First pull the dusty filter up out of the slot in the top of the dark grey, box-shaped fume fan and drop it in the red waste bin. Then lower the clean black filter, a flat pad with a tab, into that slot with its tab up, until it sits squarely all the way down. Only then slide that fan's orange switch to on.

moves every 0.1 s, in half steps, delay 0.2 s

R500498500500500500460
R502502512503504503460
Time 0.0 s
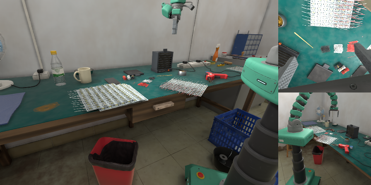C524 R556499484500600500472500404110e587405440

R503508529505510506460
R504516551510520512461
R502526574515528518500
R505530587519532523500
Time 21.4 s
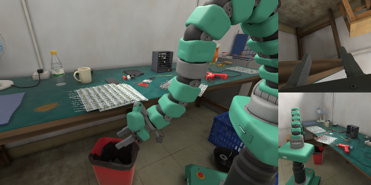C524 R483593350422562491512501401054e548490354

R521380537504500473500
R520388559504508473500
R521400579502516475500
R519412594500524479500
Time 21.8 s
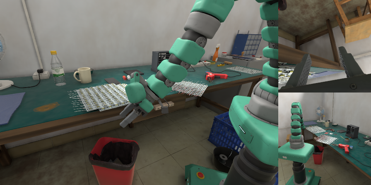C524 R487570355435575490515500401054e561465366

R516428609502530483500
R513444619501534486500
R510458627501538489500
R511470632499540493500
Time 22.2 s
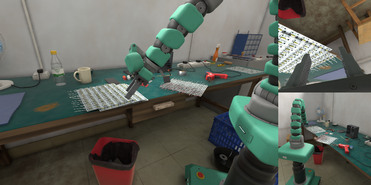C524 R491553376445583501498500400054e569454377

R509482633502540496500
R506490635502538499500
R508500634503538500500
R509506636504538502500
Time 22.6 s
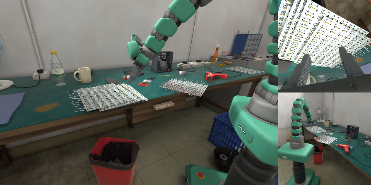C524 R493548403450586514471499404054e569452386

R507510633505536503500
R507512633504534505500
R507516633505534506500
R509522633507532505500
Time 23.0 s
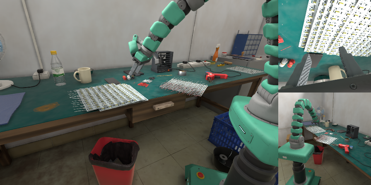C524 R494550430455585527448499415054e565456395

R510522630508530506500
R511520632509528508500
R511522632511528507500
R512522630511526507500
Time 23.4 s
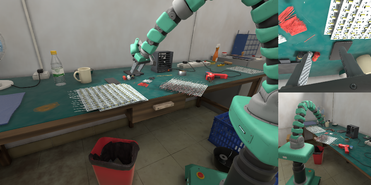C524 R495555458459582539430499428054e560464407

R514518629509524508500
R517516629509524508500
R519512622511522507500
R516508607511518507500
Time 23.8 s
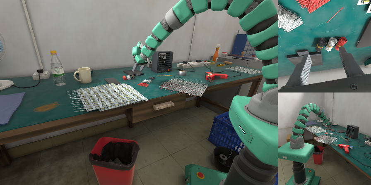C524 R497560485464579550419500442054e556474420

R517504580509512505500
R511496551507508505500
R509498529
R506498516
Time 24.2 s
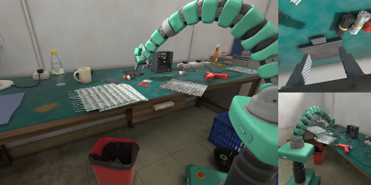C524 R500562504467575558413500451054e555480428

R504496507503502500500
hold
hold
hold
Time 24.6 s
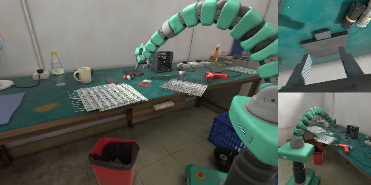C524 R501562508468573560412500453054e556482430

R496514508
R491532518
R486548527
R484550531
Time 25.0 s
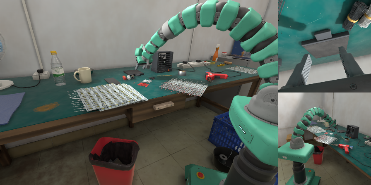C524 R500566510469573560412501453054e555485432

R491548526
R492534515
R496518508
R498514504
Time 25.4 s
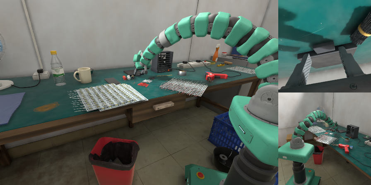C524 R497575515469573560412501453054e554494438

hold
hold
hold
hold
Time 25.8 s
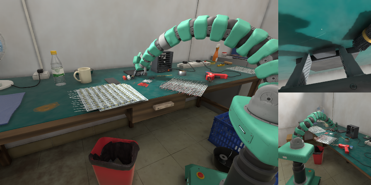C524 R497578515468573560412501453054e554497440

R501498502500500500460
R501498502500500500460
R500498500500500500460
R502498499500500500490
R502494499500500500490
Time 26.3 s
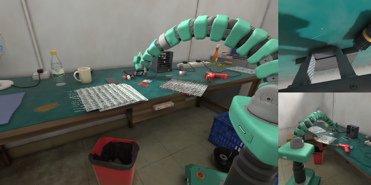C524 R497578516468573560412500453039e554497440

R502476499498500501490
R500454500
R503424500498504504500
R505402503498510507500
R508386504493520516500
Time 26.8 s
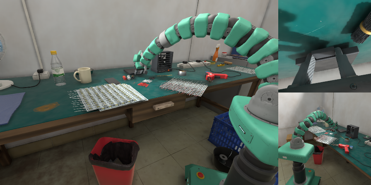C524 R497573515468573560412499453039e554494440

R512384508488528523500
R516384510485532528500
R519382513483536530500
R522382513483538533500
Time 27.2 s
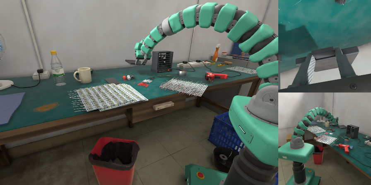C524 R498552516467573560407487465039e558480437

R521384516483536533500
R525386518483538533500
R529388520483538533500
R532388523484538534500
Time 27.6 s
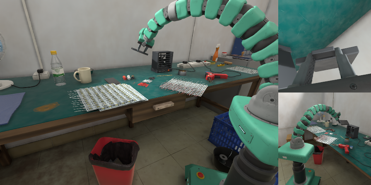C524 R503525520466573559408460496039e567464438

R539390525483540535500
R540396529483542535500
R546404530481542537500
R547418531481540537500
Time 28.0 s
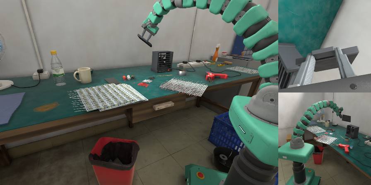C524 R510503524465572559425440528039e574456441

R548428533483540535500
R548444533483540535500
R548454533483542535500
R550466531481542537500
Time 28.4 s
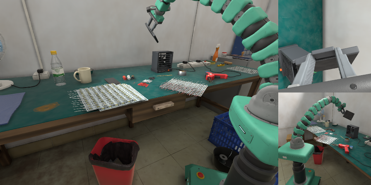C524 R520486531463571560455430555039e581452445

R548472533481542537500
R551478533483542535500
R548488533481540534500
R546494530480540535500
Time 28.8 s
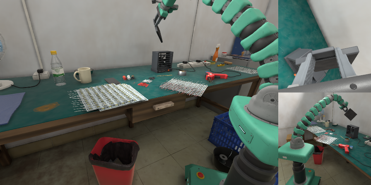C524 R530480538463570561494433574039e587452450

R546498530481542537500
R546502527483542535500
R545506525483542535500
R540516526480540535500
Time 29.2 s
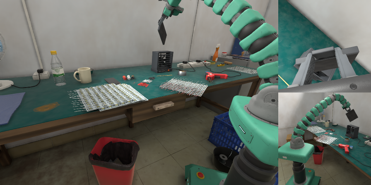C524 R540479544463569562533447578039e592452453

R538520523480540535500
R539526525481542534500
R535526520481540534500
R529524520484534531500
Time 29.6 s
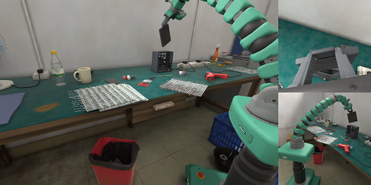C524 R548483550464569563566471569039e597453455

R524520514488528526500
R516516507490520516500
R512512505493514511500
R508504504496510508500
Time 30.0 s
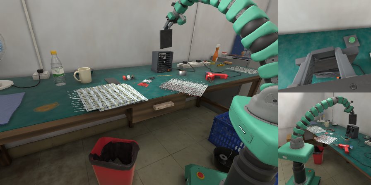C524 R554489553464568564584494553039e600454456

R507502502498506504500
hold
hold
hold
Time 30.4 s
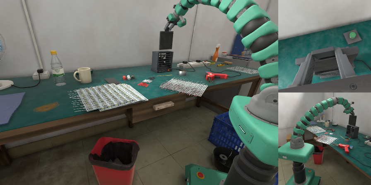C524 R555490554465568564588499548039e601454457

hold
R500506497500500503500
R500516497
R499524496500500503500
R499532496
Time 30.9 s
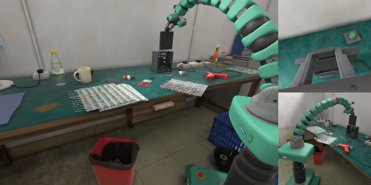C524 R555492554465568565588500548039e602454456

R500534497
R502542499
R502560499
R501572502
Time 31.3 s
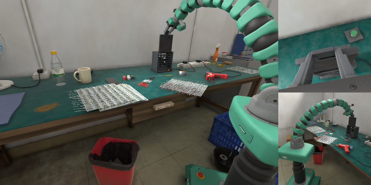C524 R555499554464567565588501548039e603456456

R502582499
R502584499
R502580499
R500578497
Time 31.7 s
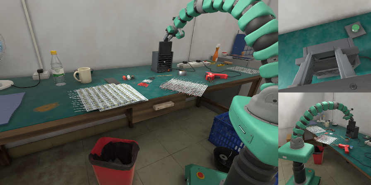C524 R555515554464567565588501548039e604461458

R502558499
R503544497
R502522499
R500512500
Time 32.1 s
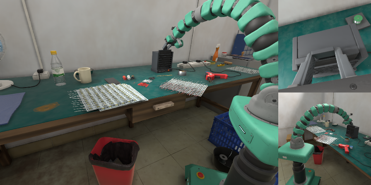C524 R555530554464568564588501548039e604467460

hold
hold
R502498499
hold
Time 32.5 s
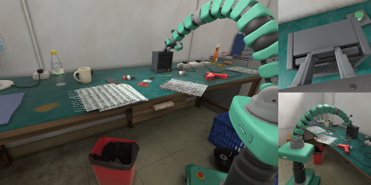C524 R555533554464568564588501548039e603467461

R502498499500500500540
R500498500502500499540
R500498500502500499540
R500498500500500500537
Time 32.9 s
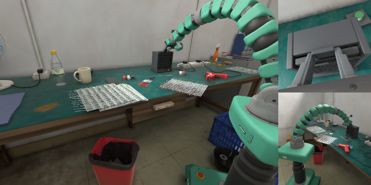C524 R555533554464567565588501548040e604467461

hold
hold
hold
hold
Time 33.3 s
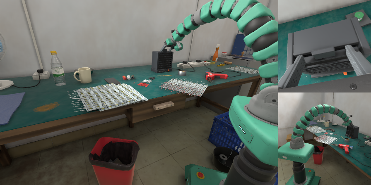C524 R555533554464567565588501548083e603467461

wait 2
R508494485499500498500
R516494466497500497500
R523504444493500495500e502466465
R523530437486500493500e492474465
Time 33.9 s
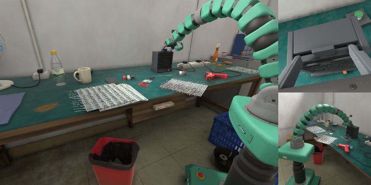C524 R557532551465568564588500548090e604465458

R514558452485500492500e480502485
R498584473485500492500e466532510
R488600489484500493500e458552525
R488598495485500492500e458558530
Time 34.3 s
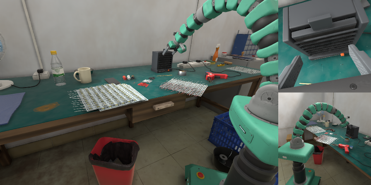C524 R559544541469575558588500547090e600465455

R489592499486498493500e469558531
R489580499489498496500
R496556498492500496500
R497538497
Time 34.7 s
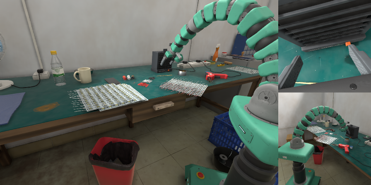C524 R556563541473582550588500548090e593476461

R497520497497500500500
R499512498497500500500
hold
hold
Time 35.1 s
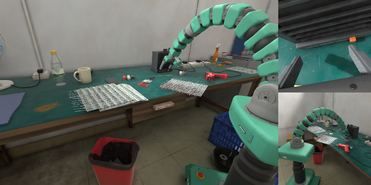C524 R556569540474584548588500548090e592480463

hold
hold
R494512505
R487528513
R487534516
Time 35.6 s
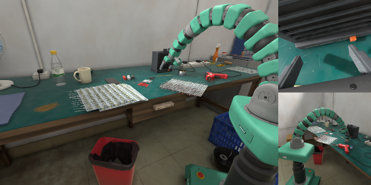C524 R555571541474584548588500548090e591481463

R492526515
R500516513
R511504509
R516496507
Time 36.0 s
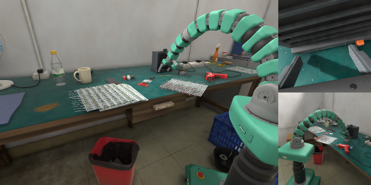C524 R553577544474584548588500548090e590487467

R516496507
R516498507
R514498507
hold
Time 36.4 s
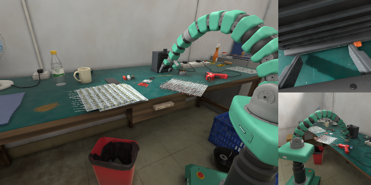C524 R556577545474584548588500548090e593487468

R503496500
hold
hold
hold
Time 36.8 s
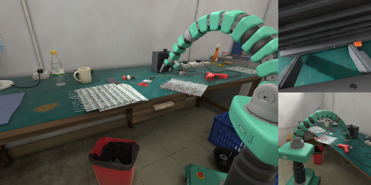C524 R557577546474584548588500548090e593487469

hold
hold
hold
hold
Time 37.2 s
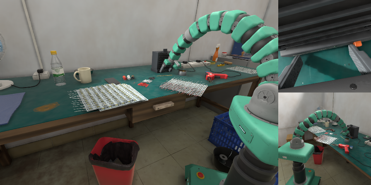C524 R557577546474584548588500548090e593487469

hold
hold
hold
hold
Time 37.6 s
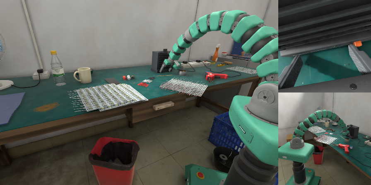C524 R557577546474584548588500548090e593487469

hold
hold
hold
R505484488
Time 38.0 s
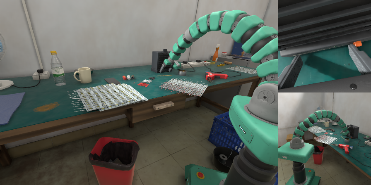C524 R557577546474584548588500548090e593487469

R511468475
R518446462
R524434454500500500500
R529418447503500500500
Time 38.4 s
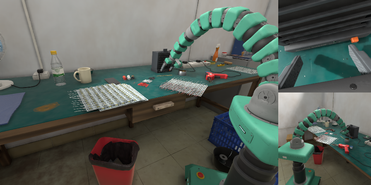C524 R559571541474584548588500548090e595481464

R530414452503500500500
R528416453
R529422460500500500500
R523440468501500502500
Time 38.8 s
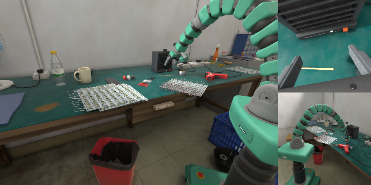C524 R565554531473582550588500548090e600465452

R516462479
R508476488
R506486495
R503494497
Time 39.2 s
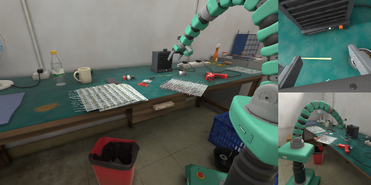C524 R569545525472582551588500548090e604458445

hold
hold
hold
hold
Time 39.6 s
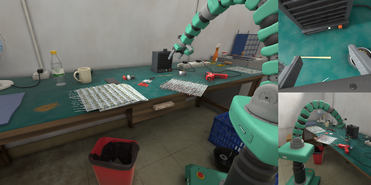C524 R569545525472582550588500548090e604457445

hold
hold
hold
hold
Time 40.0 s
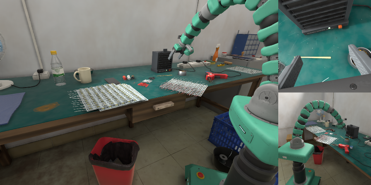C524 R569545525472582550588500548090e604457445

hold
hold
hold
hold
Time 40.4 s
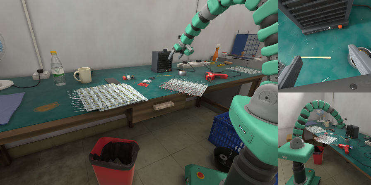C524 R569545525472582550588500548090e604457445

hold
hold
hold
hold
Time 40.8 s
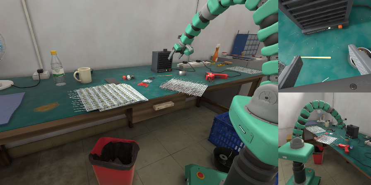C524 R569545525472582550588500548090e604457445

hold
hold
hold
hold
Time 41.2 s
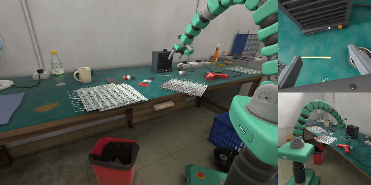C524 R569545525472582550588500548090e604457445

hold
hold
hold
hold
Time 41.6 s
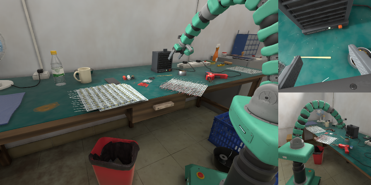C524 R569545525472582550588500548090e604457445

hold
hold
hold
hold
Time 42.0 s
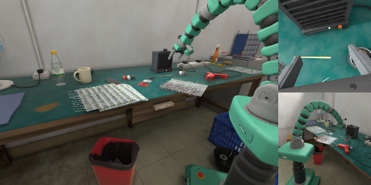C524 R569545525472582550588500548090e604457445

hold
hold
hold
hold
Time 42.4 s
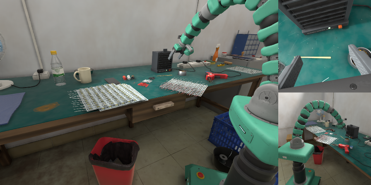C524 R569545525472582550588500548090e604457445

hold
hold
hold
hold
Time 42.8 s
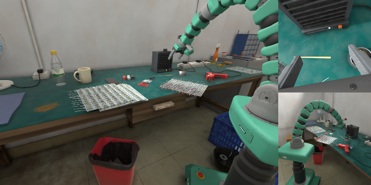C524 R569545525472582550588500548090e604457445

hold
hold
hold
hold
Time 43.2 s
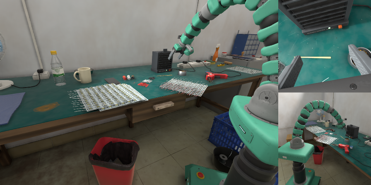C524 R569545525472582550588500548090e604457445

hold
hold
hold
hold
